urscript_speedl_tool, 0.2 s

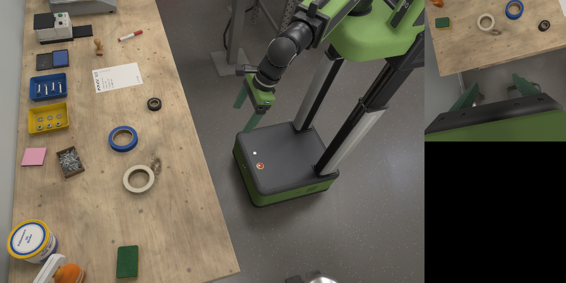R 140 765 608, -26 96 -7, -25 0 97, 90. Camera 1058, 5 83 56, 100 -6 0

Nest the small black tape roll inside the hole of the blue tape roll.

speedl(in_tool([0.148, 0.176, 0.028, -0.03, 0.21, 0.02]), a=5)
rq_move(46)
